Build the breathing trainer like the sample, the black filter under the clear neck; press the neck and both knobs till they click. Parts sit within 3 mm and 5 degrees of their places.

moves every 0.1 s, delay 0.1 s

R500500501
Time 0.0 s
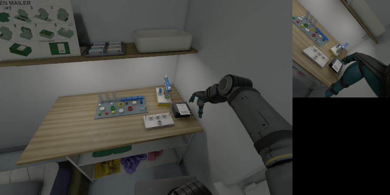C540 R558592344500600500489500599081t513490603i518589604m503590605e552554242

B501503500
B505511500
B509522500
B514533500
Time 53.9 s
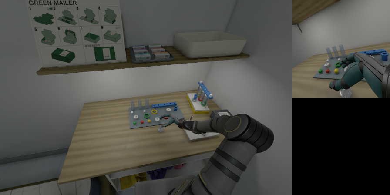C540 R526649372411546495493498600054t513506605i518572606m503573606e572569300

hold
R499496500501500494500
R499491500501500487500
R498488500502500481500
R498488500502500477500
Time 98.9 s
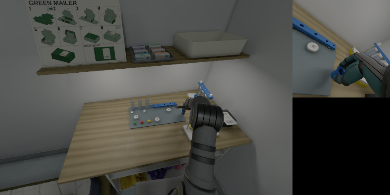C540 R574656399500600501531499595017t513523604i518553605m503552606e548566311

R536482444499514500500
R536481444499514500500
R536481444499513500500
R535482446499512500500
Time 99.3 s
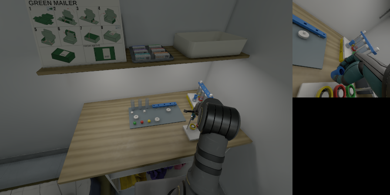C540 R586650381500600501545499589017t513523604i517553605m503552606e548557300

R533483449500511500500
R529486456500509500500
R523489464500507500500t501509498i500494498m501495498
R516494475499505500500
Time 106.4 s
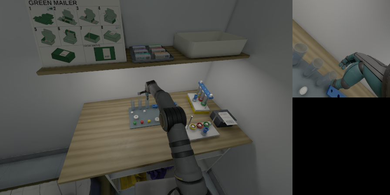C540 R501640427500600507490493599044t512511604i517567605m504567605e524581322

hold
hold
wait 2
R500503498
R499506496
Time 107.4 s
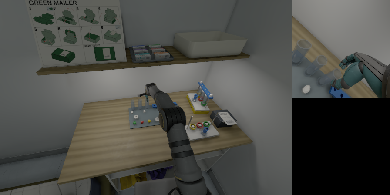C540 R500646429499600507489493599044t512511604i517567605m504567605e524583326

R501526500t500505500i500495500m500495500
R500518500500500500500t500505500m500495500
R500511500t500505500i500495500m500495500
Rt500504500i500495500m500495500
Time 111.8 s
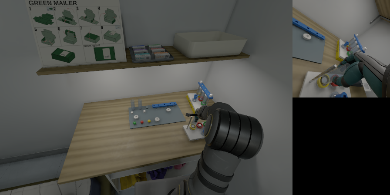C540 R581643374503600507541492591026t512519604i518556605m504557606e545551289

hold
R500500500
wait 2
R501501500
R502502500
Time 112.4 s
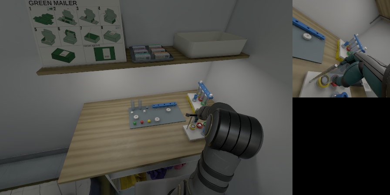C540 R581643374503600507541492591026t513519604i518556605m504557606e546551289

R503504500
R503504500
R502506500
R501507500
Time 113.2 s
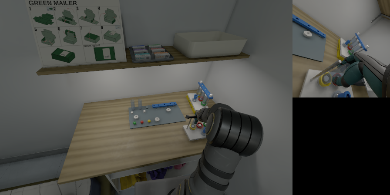C540 R582648374503600507541492591026t513519604i518556605m504557606e548553291

R499512502
R499509502
hold
hold
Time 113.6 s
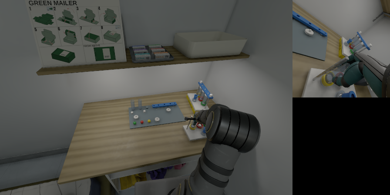C540 R581651374503600507541492591026t513519604i518556605m504557606e549554293

R500500500
Rt502510498m500495498
hold
hold
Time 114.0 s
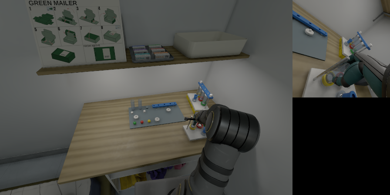C540 R581652374503600507541492591026t513519604i518556605m504557606e549554293

Rt500505499i500498499m500498499
R500499500t499500500i500499500m500500501
Rt499499500i500501500m500501500
R500497500t499499500i500502500m500502500
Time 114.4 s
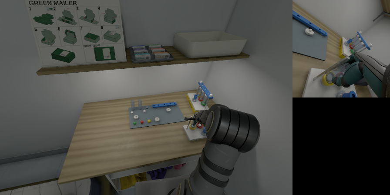C540 R581652374503600507541492591027t513518604i518557605m504558606e549554293

R500491501t500498500i500502500m500503500
R501481501t500501500i499500500m501500500
R501466500t500495500i500506500m500506500
R499453501t500494500i500508500m500508499
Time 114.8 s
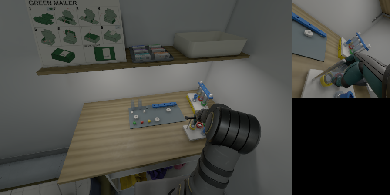C540 R581647374503600507541492591032t513516604i517560605m504560606e547552291

R493443503500497500500t500495500
R485441508500495500500t500498500
R470455516500492500500
R456472524500491500500
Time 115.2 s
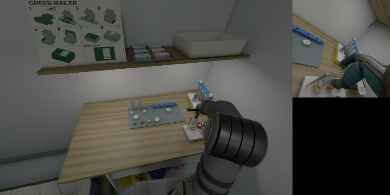C540 R578629376503600507537492593043t513511604i518567605m504568605e542549283

R444490530499490500500
R439501533499490500500
R438507534500489500500
R438509533500488500500
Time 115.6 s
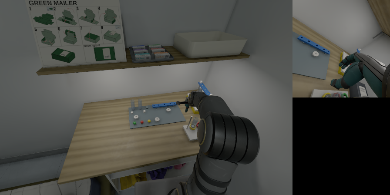C540 R562627384502600507528493596043t513511604i518567605m504568605e540550285

R438509533501488500500
R438509533500488500500
R437509533500488500500
R438509533500488500500
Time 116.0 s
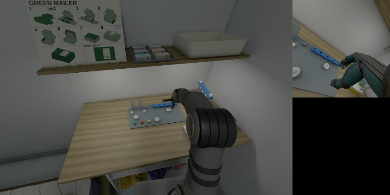C540 R539630396502600507513493599043t513511604i518567605m504568605e535553295

R438509533501488501500
R438510533501488501500
R438509533501488501500
R438509533500488500500
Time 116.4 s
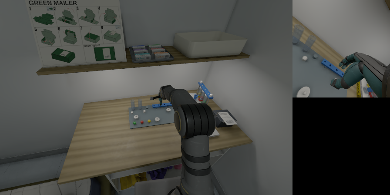C540 R522633405500600507502493600043t513511604i518567605m504568605e531558302

R438509533500489500500
R439509533500489500500
R441509532501490500500
R445508529501491500500
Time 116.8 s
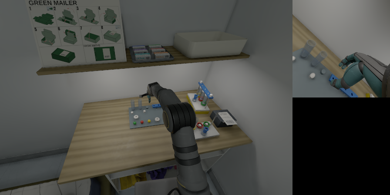C540 R502636416500600507489493599043t513511604i518567605m504568605e525567312

R455506524501493501500
R466505518501495501500
R480506511
R490507505
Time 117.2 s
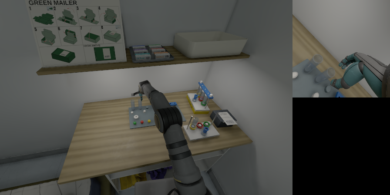C540 R487639426499600507481493598043t513511604i518567605m504568605e520580323

R497507502
R500506501
hold
R501503500
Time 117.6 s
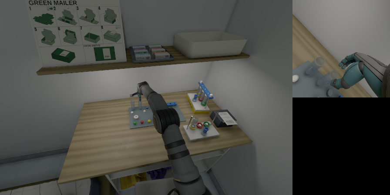C540 R485641427499600507481492598043t513511604i518567605m504568605e518584325

hold
R501501500
hold
hold
R500493498
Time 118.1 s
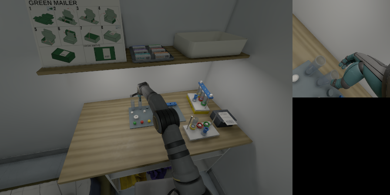C540 R485642427499600507481492598043t513511604i518567605m504568605e518584325

R500489497
R500491497
R501499498
R501505499
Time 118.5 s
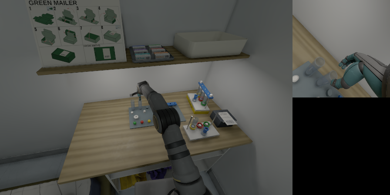C540 R485640426499600508481492598043t513511604i518567605m504568605e519582324

R501506500
R501505500
hold
hold
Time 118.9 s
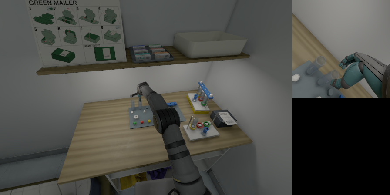C540 R485642426499600508481492598043t513511604i518567605m504568605e518583324

hold
R500500500
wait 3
R501510500499500500500
R501521500
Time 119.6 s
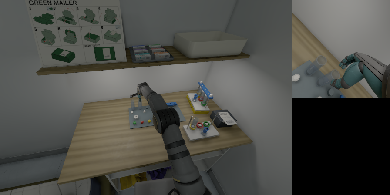C540 R485642426499600508481492598043t513511604i518567605m504568605e518583324

R501531500
R501533500t500504500i500498500m500498500
R501527500t500506500i500495500m500495500
R501519500
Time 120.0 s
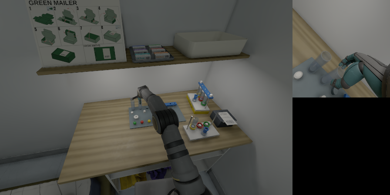C540 R485650426499600507481493598042t513512604i518566605m504567605e518586326

R501511500t500505500i500496500m500495500
Rt500504500i500496500m500496500
Rt500504500i500496500m500496500
Rt500504500i500496500m500496500
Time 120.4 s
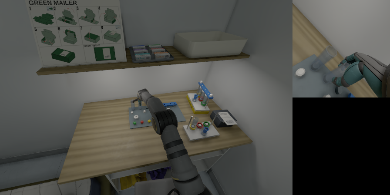C540 R485655426499600507481493598030t513518604i518561605m504561605e517588326

Rt500499500i500501500m500496500
Rt500503499i500499500m499500500
Rt501509498i500495499m500499499
Rt501513497i500493499m500498499
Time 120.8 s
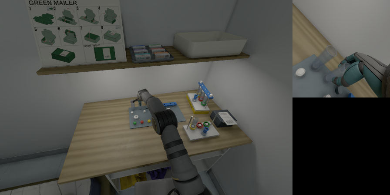C540 R485655426499600507481493598027t513520604i518559605m503559605e517588326

R501494499m500497499
R501483499i500493499m500496499
R511474495500502500500t500511498i499492498m500495499
R527471488500504500500
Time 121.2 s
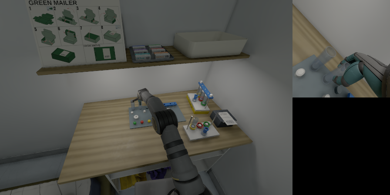C540 R485653426499600507481493598026t513521604i518559605m503559605e518587326

R545472481500507500500t501512497
R557475475500508500500t501513497
R563476472500510500500i500492498
R565477471500510500500
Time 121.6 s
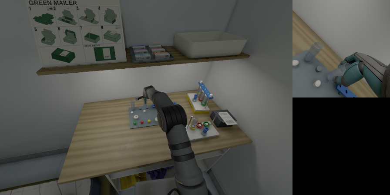C540 R499644420499600507488493599025t513521604i517558605m503559605e522575321

R566477471499511500500
R566478471499511500500
R565478471499512500500
R565478472500512500500
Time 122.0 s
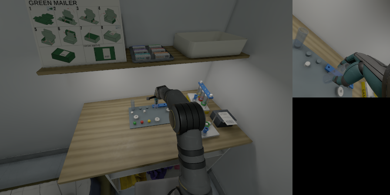C540 R520636408500600507500493600025t513521604i518558605m503559605e529562308

R565478472500513500500
R566478472500513500500
R565478471499513500500
R565477471499512500500
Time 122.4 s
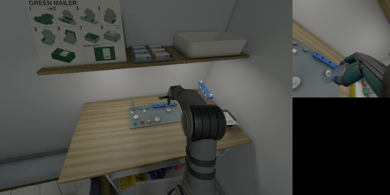C540 R543628398501600507516493598025t513521604i518558605m503559605e536554296

R565477472500512500500
R565478472500512499500
R565478472500512499500
R565478472500512499500
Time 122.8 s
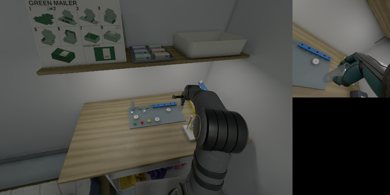C540 R564621389502600508529492595025t513521604i518558605m503559605e540551289

R565481471499512500500
R566485471500511500500
R562499473500511500500
R553520478500510500500
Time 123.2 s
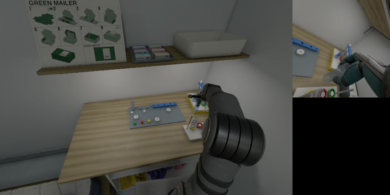C540 R582616381503600507539492592025t513521604i518558605m503559605e542550285

R539542484500509500500
R523556491
R511556495500504500500
R503548499
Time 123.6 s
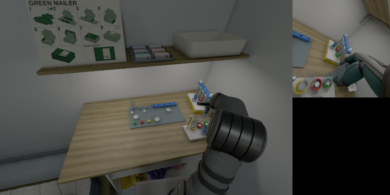C540 R594629376503600507547492588025t513521604i518558605m503559605e546551287

R501535500
R500524500
R500515500
R500510500
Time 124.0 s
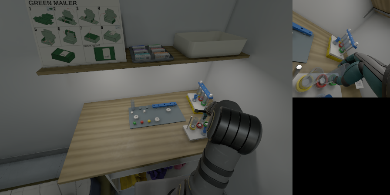C540 R595641376503600507548492587025t513521604i518558605m503559605e549554292

R500506500
R500504501
hold
hold
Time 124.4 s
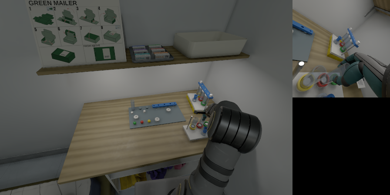C540 R595642376503600507548492587025t513521604i518558605m503559605e550554293

R500501500
hold
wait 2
R500502501
R499505501
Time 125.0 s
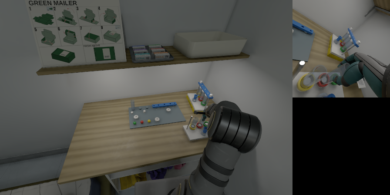C540 R595643376503600507548492587025t513521604i518558605m503559605e550554293

R499508501
R500509501
R500510500
R499512499
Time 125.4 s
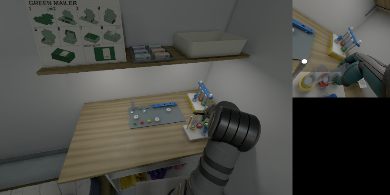C540 R595645376503600507548492587025t513521604i518558605m503559605e551555294

R499514499
R499515500
R500512501
R500508501
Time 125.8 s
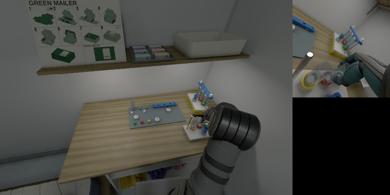C540 R594650376503600507548492587025t513521604i518558605m503559605e553556296

hold
R500502501
Rm501495498
hold
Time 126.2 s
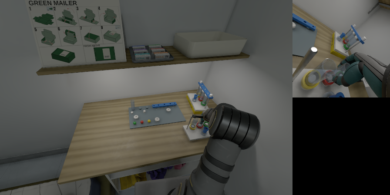C540 R594651376503600507548492587025t513521604i518558605m503559605e553557296

hold
Rt501510498i499494499m500496499
R501499500t500503500i500498500m500499500
Rt500499500i500501500m500501500
R500497500t500499500i500501500m500501500
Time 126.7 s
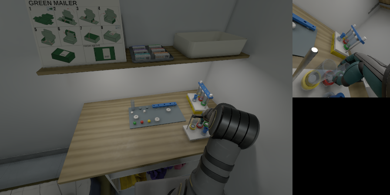C540 R594651376503600507548492587027t512519605i518558605m504559605e553557296

R500489500t500499500i500502500m500502500
R500479500t500501500i500499500m500499500
R500463500t500498500i500503500m500503500
R497450501t500493500i500507500m500507500
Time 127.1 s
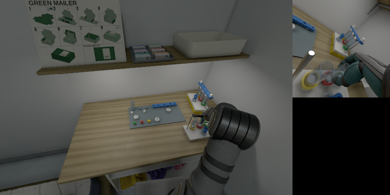C540 R595647376503600507548492587029t512518605i518559605m504560605e551555294

R485447506500497500500
R469454511500494500500
R452471518500491499500
R441487523500489499500i500501500
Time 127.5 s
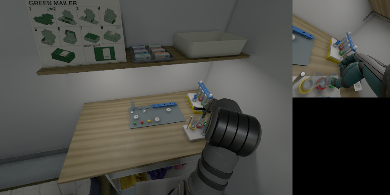C540 R591633378503600507546492588042t512512605i518566605m504567605e546552290

R434499525500488500500
R431504526501488500500
R430505526501487500500
R429505526501487500500
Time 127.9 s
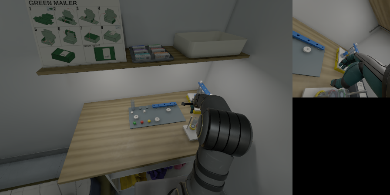C540 R571631385503600508535492593043t512511605i518567605m504568605e540551290

R430505526501486500500
R430506526501486500500
R430505526501486500500
R430505526501486500500
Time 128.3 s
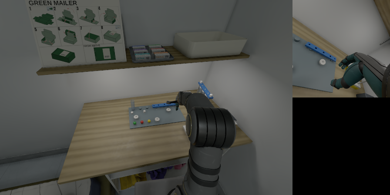C540 R546632394502600509519490598044t512511605i518567605m504568605e534553295

R430505526501486501500
R430505526501486501500
R430505526501486501500
R430505526501486500500
